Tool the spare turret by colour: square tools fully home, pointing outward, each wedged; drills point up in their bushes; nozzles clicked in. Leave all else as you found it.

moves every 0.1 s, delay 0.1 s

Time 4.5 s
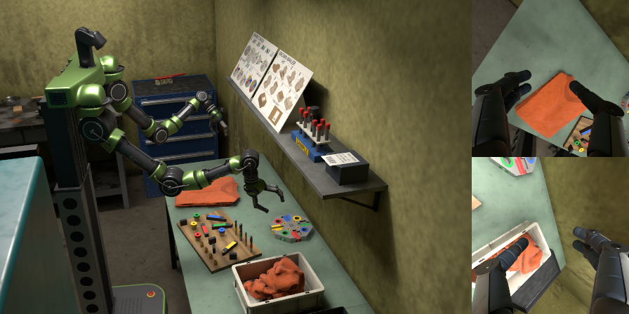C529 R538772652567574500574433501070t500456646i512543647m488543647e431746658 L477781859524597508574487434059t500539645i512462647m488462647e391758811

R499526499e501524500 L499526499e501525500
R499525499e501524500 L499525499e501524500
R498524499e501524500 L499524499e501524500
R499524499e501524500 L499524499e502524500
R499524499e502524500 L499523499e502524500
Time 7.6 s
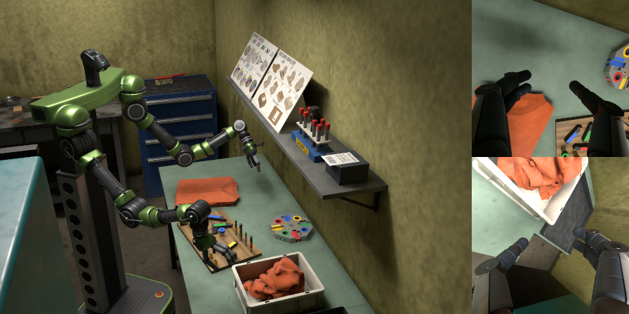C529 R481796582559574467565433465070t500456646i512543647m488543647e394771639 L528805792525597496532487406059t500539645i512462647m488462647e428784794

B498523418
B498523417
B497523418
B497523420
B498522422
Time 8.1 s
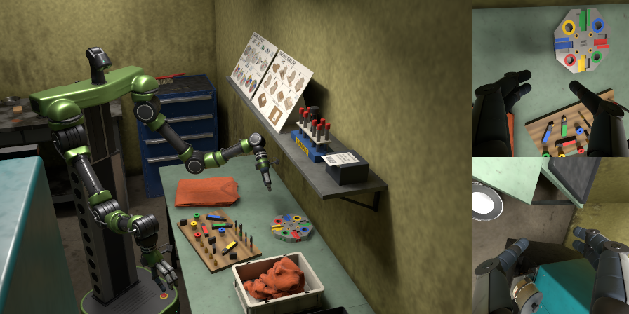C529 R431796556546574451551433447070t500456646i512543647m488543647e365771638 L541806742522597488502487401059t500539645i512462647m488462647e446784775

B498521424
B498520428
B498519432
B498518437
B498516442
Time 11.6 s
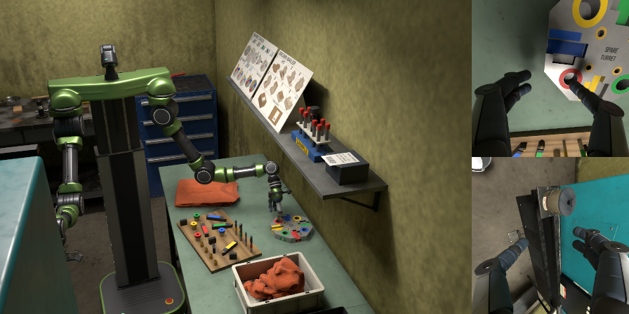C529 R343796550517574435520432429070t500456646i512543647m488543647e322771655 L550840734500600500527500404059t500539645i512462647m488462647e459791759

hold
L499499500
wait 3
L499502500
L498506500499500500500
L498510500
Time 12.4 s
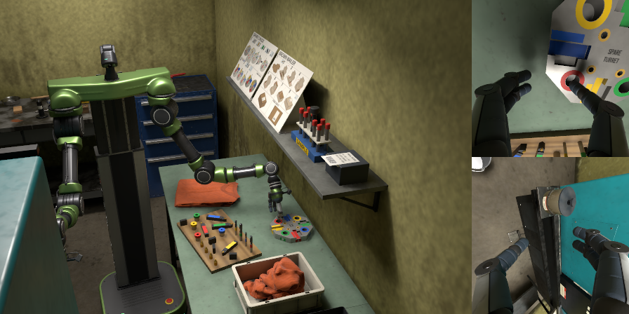C529 R343796550517574435520433429070t500456646i512543647m488543647e322771655 L550840734500600500528500404059t500539645i512462647m488462647e459791759

L498512500
L499511500
L499508500
L498505500
L497501500
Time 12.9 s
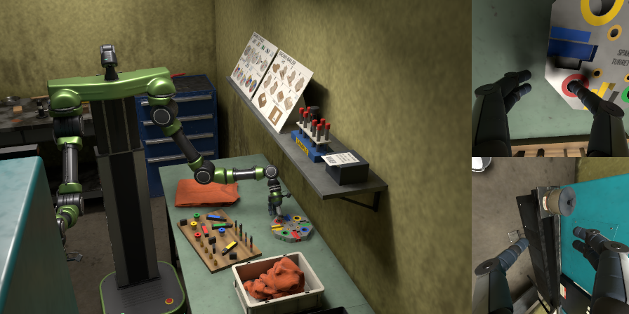C529 R343796550517574435520433429070t500456646i512543647m488543647e322771655 L549845734500600500528500404059t500539645i512462647m488462647e458791759

L494500500
L491498499
L487499497
L483499496
L479500495
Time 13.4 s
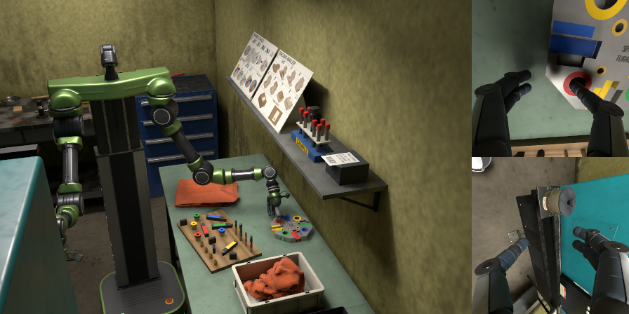C529 R343796550517574435520432429070t500456646i512543647m488543647e322771655 L548846734501600500528499404059t500538645i512462647m488462647e456792759

L474500494
L471500493
L470500492
L471500492500504502500t500497500
L474500493t500495500
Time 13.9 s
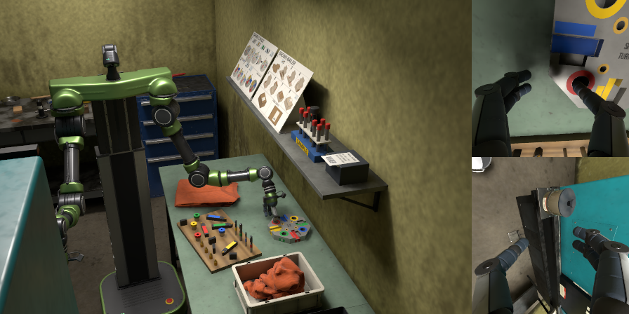C529 R344796550517574435520433429070t500456646i512543647m488543647e322771655 L543845733502600500532499405063t500543646i512462647m488462647e449795759

L478501495t500494500
Lt500493500
L486499498t500492500
L489497499t500491500
L490492499t500490499
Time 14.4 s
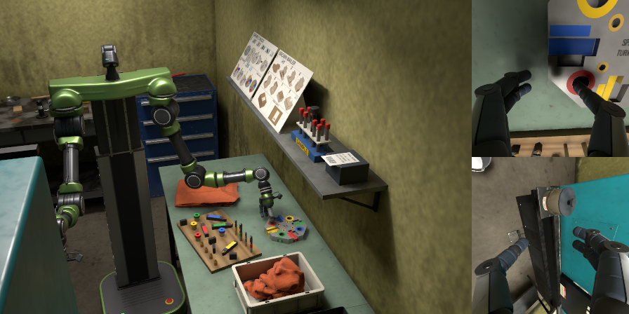C529 R343796550517574435520433429070t500456646i512543647m488543647e322771655 L538845731502600500532499405064t500544646i512462647m488462647e445797759

L492487500t500490499
L493483500t500490499
L493483501t500490499
L495489500t500494499
Lt500503500
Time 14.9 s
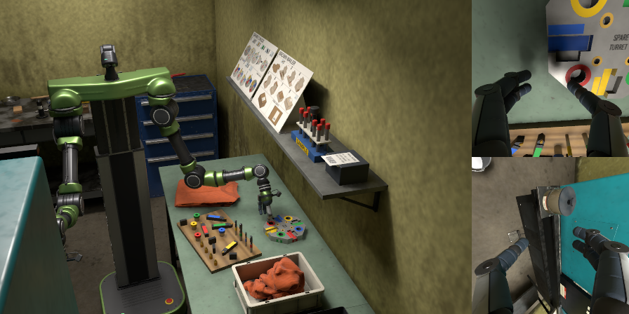C529 R343796550517574435520432429070t500456646i512543647m488543647e322771655 L536841730500600500529500404054t500534645i512462647m488462647e446797759

Lt500506500
hold
Lt500504500
hold
hold
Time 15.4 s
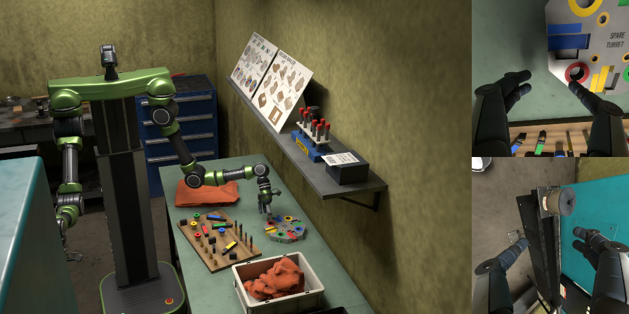C529 R343796550517574435520433429070t500456646i512543647m488543647e322771655 L536839730500600500528500404059t500538645i512462647m488462647e446797759

hold
R499498501
R499494501e500494499 Le500495499
R499490501e500489499 Le500490500
R499486501e500484499 L499500501e499486500
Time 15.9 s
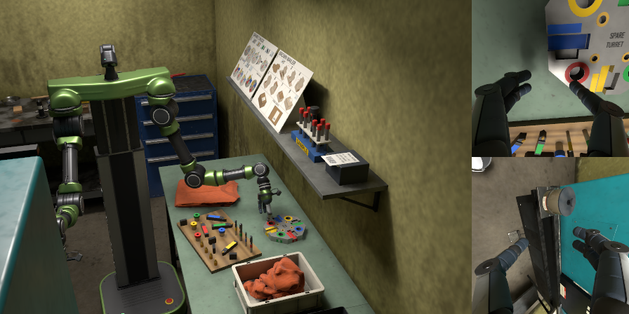C529 R343795550517574435520433429070t500456646i512543647m488543647e322771655 L536839730500600500528500404059t500539645i512462647m488462647e446796759

R499483501e500482499 Le499483500
R499480501e500479499 Le499481500
R499477501e500476499 Le499478500
R499476501e500475499 Le499476500
R499475501e500474499 Le500475499
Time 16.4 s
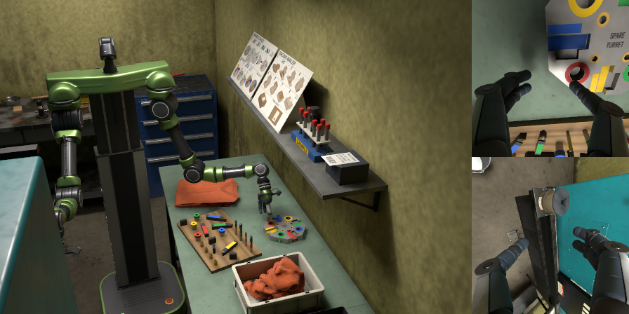C529 R343787550517574435520433429070t500456646i512543647m488543647e322763655 L536839731500600500528500404059t500539645i512462647m488462647e446789759

R499475501e500474499 Le501475499
R499476501e500475499 Le501475499
R499477501e500476499 Le502477499
R499479501e500478499 Le502479499
R499482501e500481499 L499498500e502482499
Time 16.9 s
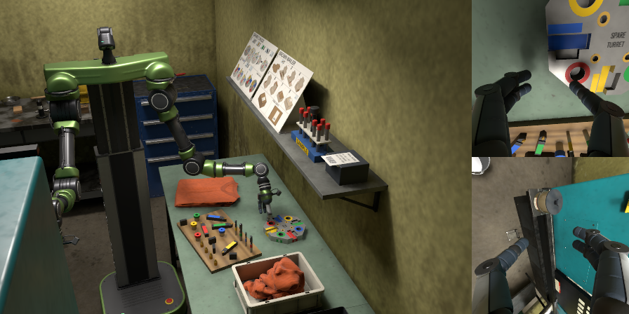C529 R343776550517574435520433429070t500456646i512543647m488543647e322752655 L536840731500600500528500404059t500539645i512462647m488462647e446778759

R499486501e500485499 Le502486499
R499490501e500489499
R499494501
hold
hold
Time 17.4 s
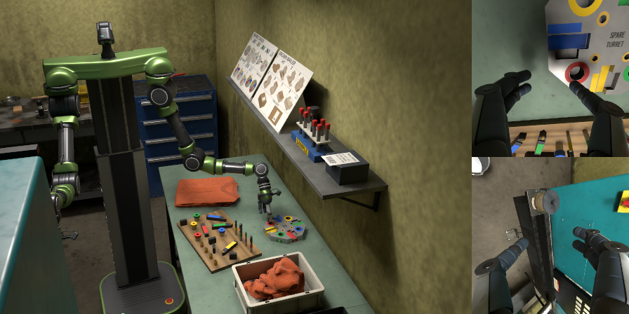C529 R343772550517574435520433429070t500456646i512543647m488543647e322746655 L536839730500600500528500404059t500539645i512462647m488462647e446772759

L498495499t500498500i500502500m500502500
L494490495500499500500t500490500i500510500m500510500
L486479484500497500500t500488500i500512500m500512500
L476468472500494500500t500495499i500504499m500504499
R498499500 L466457458500492500500t500479494i500517496m500517496
L457454449500490500500t500497500i500503500m500503500
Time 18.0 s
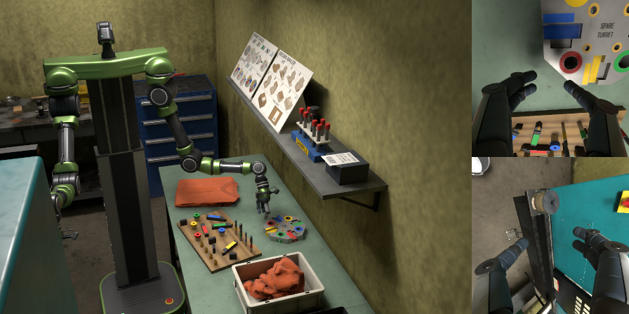C529 R343771550517574435520433429070t500456646i512543647m488543647e322746655 L532833725500600500531500405041t500530645i512471647m488471647e441773758

L453460443500489500500t500481494i500516496m500516496
L451471441500489500500t500507503i500496502m500496502
L451484440499489501500
L452493441499489501500
L455501444499489501500
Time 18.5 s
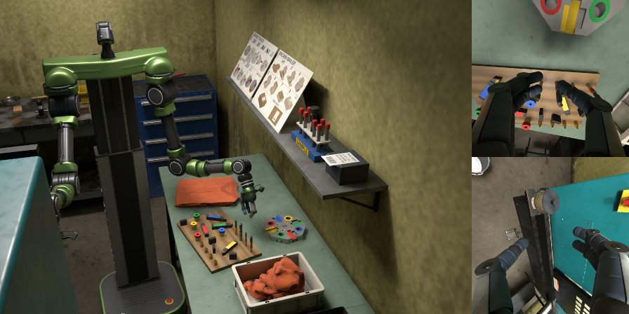C529 R343771550517574435520433429070t500456646i512543647m488543647e322746655 L512818700500600501546500411026t500522644i512478646m488478646e428776755

L459508450500490500500
L468520461499493500500
L478532473499496500500
L488539487
L495539495
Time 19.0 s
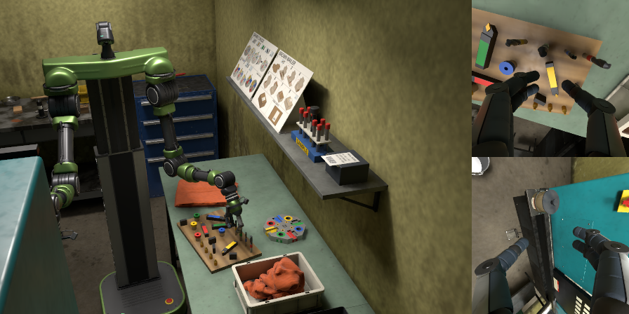C529 R343771550517574435520433429070t500456646i512543647m488543647e322746655 L496824680500600500557500418034t500527645i512475647m488475647e423777753

L498530500500499500500
L500519501
L500508501
L500502501499499500500
hold
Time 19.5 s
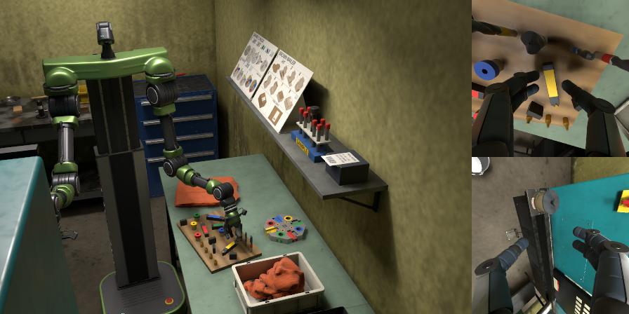C529 R343771550517574435520433429070t500456646i512543647m488543647e322746655 L494836678500600501558501419034t500527645i512475647m488475647e423777753

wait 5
L500499501
hold
hold
L499503501
L498507501500500499500
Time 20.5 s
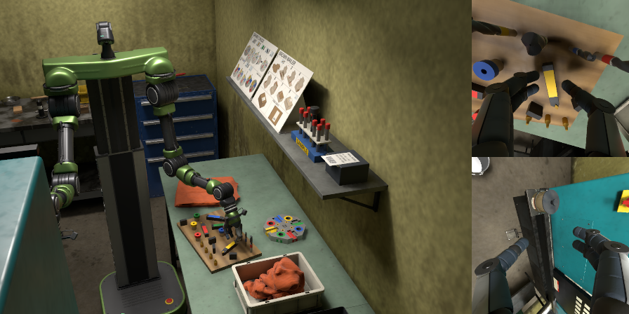C529 R343771550517574435520433429070t500456646i512543647m488543647e322746655 L494836678500600500559500419034t500527645i512475647m488475647e422777753

L498512501
L499514501
L500513501
L500510501
hold
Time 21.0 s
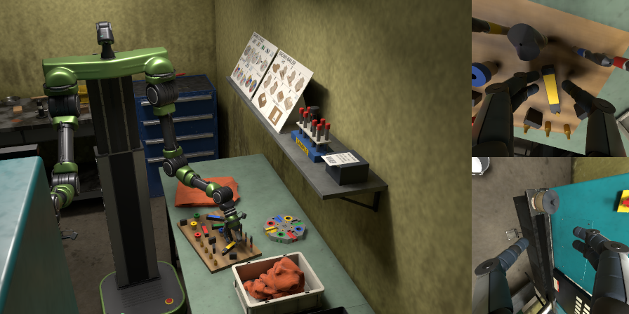C529 R343771550517574435520433429070t500456646i512543647m488543647e322746655 L494842678500600500559500419034t500527645i512475647m488475647e422777754

hold
hold
Lt500496500i500505500m500505500
L500499501500501500500t500495500
Lt500495500i500505500m500505500
Lt500495500i500505500m500505500
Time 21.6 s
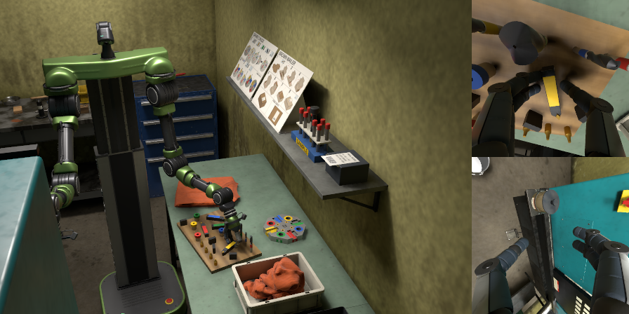C529 R343771550517574435520433429070t500456646i512543647m488543647e322746655 L494843678500600500559500419027t500523645i512478647m488479647e422777753

Lt500495500i500506500m500505500
Lt500495500i500501500m500505500
Lt500501500m500506500
Lt500501500m500505500
L499500501m500506500
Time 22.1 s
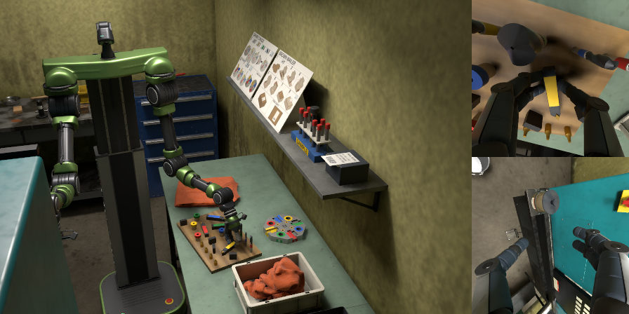C529 R343771550517574435520433429070t500456646i512543647m488543647e322746655 L494843678500600500558500419019t500520646i512480647m488485647e422777753

L499499501t500498499i500502499m500501499
L499497501t500488496i500509497m500507497
L499492501t500479491i500516494m500514493
L500480501500501500500t500474487i500521492m500520491
L500468500m500520490
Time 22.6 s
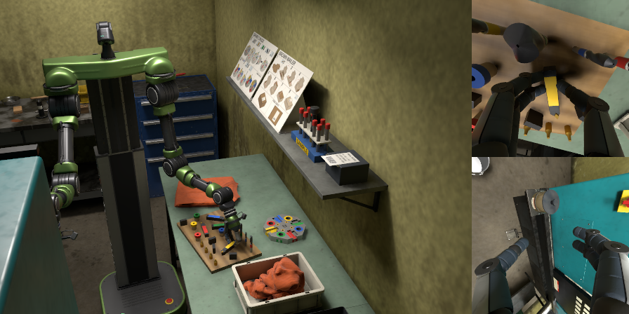C529 R343771550517574435520433429070t500456646i512543647m488543647e322746655 L494841679500600500558500419015t500517645i512483646m488487647e422777754

L500456501500501500500t500477489m500521490
L500449501500501500500
L501448502
L503450503500502500500
L512460508500503501500
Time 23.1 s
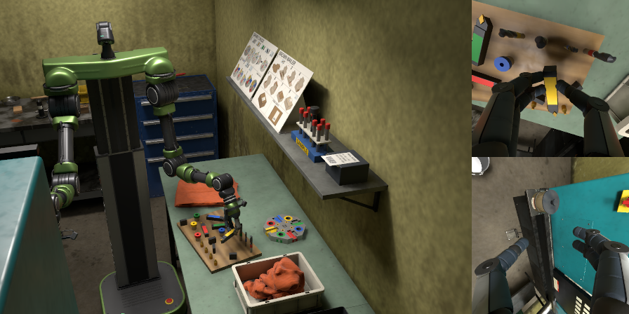C529 R343771550517574435520433429070t500456646i512543647m488543647e322746655 L494822679501600500557500418014t500517644i512483646m488487647e422777754

L523471514500504501500
L539484523500507502500
L551493530500509502500
L560498535500512502500
L563503538500513502500
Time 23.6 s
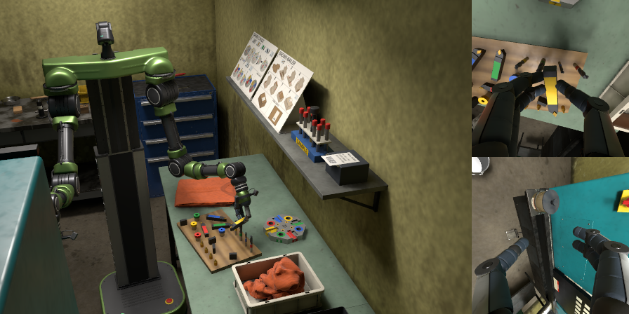C529 R343771550517574435520433429070t500456646i512543647m488543647e322746655 L509813687499600501549501413014t500517644i512483646m488487647e430775750

L564513539500514502500
L563524538500514502500
L557536534500513502500
L549543529500511501500
L534544521500508501500m500522489
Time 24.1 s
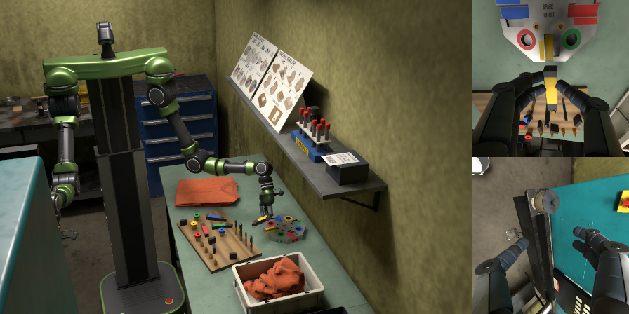C529 R343771550517574435520433429070t500456646i512543647m488543647e322746655 L537823703495600502529503404014t500517644i512484646m488487647e451768748

L520539514500505501500
L508527507
L501515503
L499505500
L498500500
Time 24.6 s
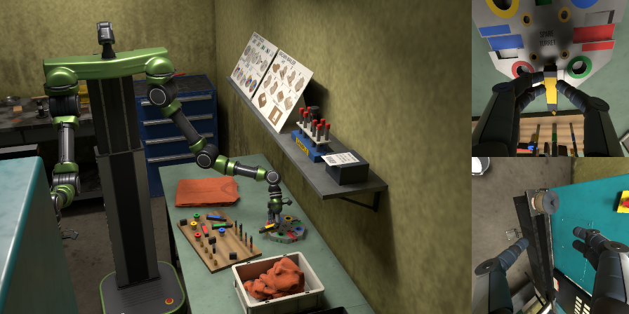C529 R343771550517574435520433429070t500456646i512543647m488543647e322746655 L545838708494600502524504403014t500517644i512484646m488487647e463762748

hold
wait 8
L498497500t500478490i500519492m500523488
hold
hold
hold
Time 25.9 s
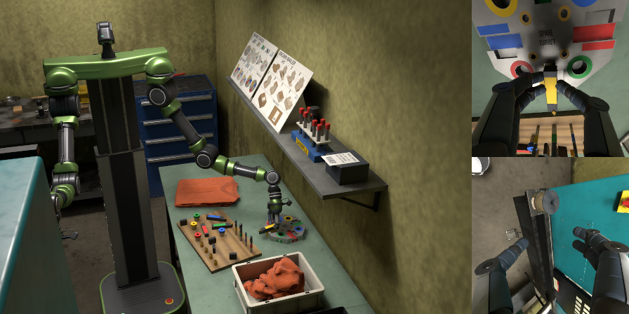C529 R343771550517574435520433429070t500456646i512543647m488543647e322746655 L545838707494600502524503403014t500517644i512484646m488487647e463762748

L499498501499500501500
L499499501498498505500
L499500501497496508500
L499500501497496508500
L499501501
L499502501
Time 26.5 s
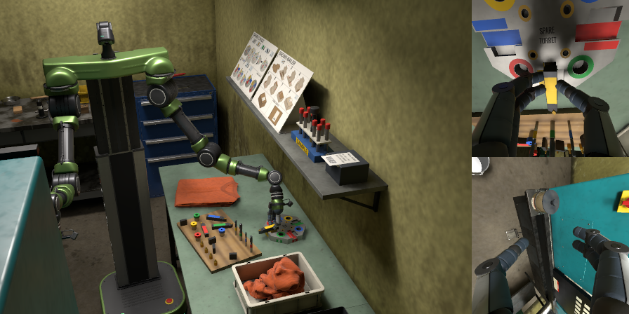C529 R343771550517574435520433429070t500456646i512543647m488543647e322746655 L544838707488599500526503403014t500517644i512484646m488487647e467759748

L498503501
L498503501
L499504501
L500503501
L502501501
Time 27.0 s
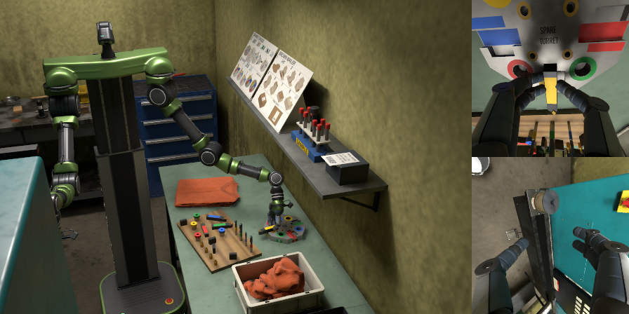C529 R343771550517574435520432429070t500456646i512543647m488543647e322746655 L544841708485599498527502404014t500517644i512484646m488487647e468758748

L502498502
L502497502
hold
hold
hold
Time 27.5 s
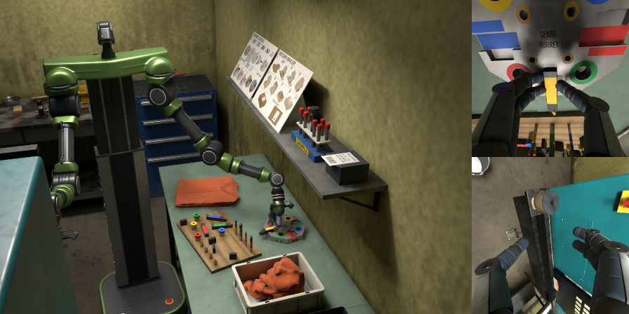C529 R343771550517574435520433429070t500456646i512543647m488543647e322746655 L545841708485599498527503404014t500517644i512484646m488487647e470757748

hold
L500499501500500499500t500484493i500514494m500518491
Lt500494498i500505498m500506497
Lt500501500i500499500m500499500
Lt500502500i500498500m500498500
L500498501t500503500i500497500m500497500
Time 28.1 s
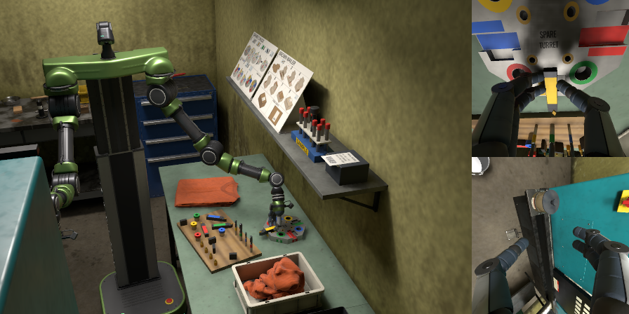C529 R343771550517574435520433429070t500456646i512543647m488543647e322746655 L545842708486599499527502404016t500518645i512483646m488486647e470757748

Lt500503500i500496500m500496500
Lt500505500i500495500m500492500
L498499500t500503501i500497501
hold
L498498500t500501501
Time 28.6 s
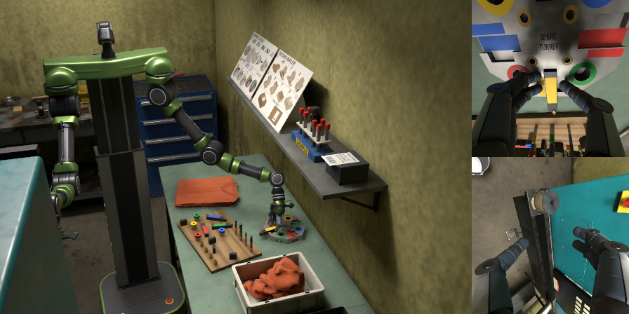C529 R343771550517574435520433429070t500456646i512543647m488543647e322746655 L546841708486599498527502404026t500523645i512478646m488480647e470757748

L496496500
L492491499500499500500
L481480495500498499500
L468468491501497498500i500499500
L452457487501496498500
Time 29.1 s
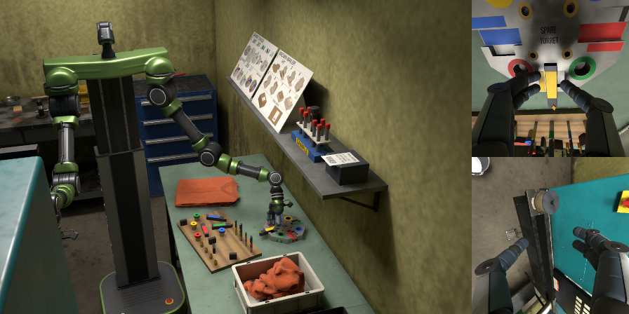C529 R343771550517574435520433429070t500456646i512543647m488543647e322746655 L544839707486599498528502404030t500524646i512477647m488477647e465760748

L440451484501495497500
L433452482501495497500
L431458481501495497500
L431470480501494497500
L432483480501494497500
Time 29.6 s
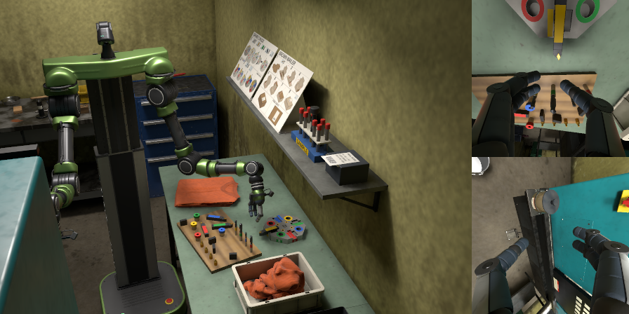C529 R343771550517574435520433429070t500456646i512543647m488543647e322746655 L519819700492600499535502406030t500524646i512476647m488477647e439773752

L432497481501494498500
L432507481500495498500
L433521481500495497500
L435532482500495497500
L443539484500495497500
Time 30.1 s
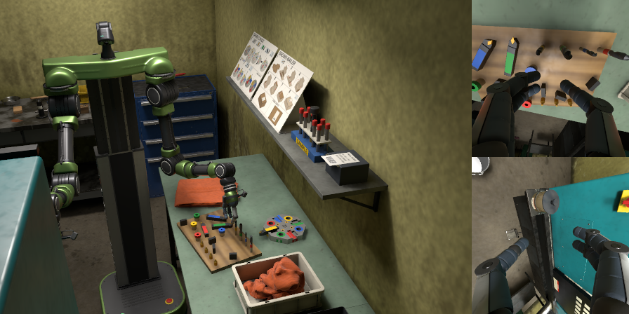C529 R343771550517574435520433429070t500456646i512543647m488543647e322746655 L492817692496600500542502409030t500524646i512476647m488477647e416778760

L454538487500496498500
L469530492
L483519496499499499500
L493508499
hold
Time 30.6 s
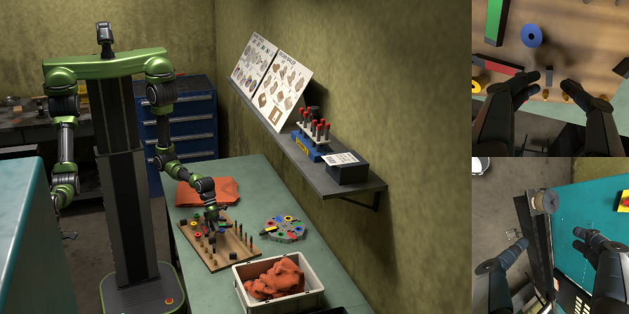C529 R343771550517574435520433429070t500456646i512543647m488543647e322746655 L470833685500600500548500412030t500524646i512476647m488477647e408777769

L499500501
hold
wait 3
L501500501
hold
hold
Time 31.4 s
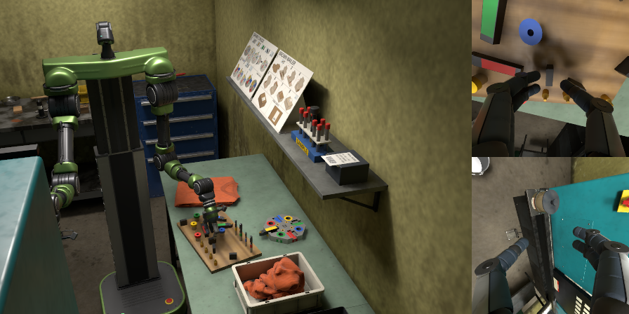C529 R343771550517574435520433429070t500456646i512543647m488543647e322746655 L470834685500600500548500412030t500524646i512476647m488477647e408777769

hold
L500503502500502500500t500497500i500504500m500503500
L499507502501504500500t500493498i500506499m500505499
L499512502501504500500t500497500i500503500m500503500
L500514502t500492497i500507498m500507498
L500513502t500502501i500499500m500499500
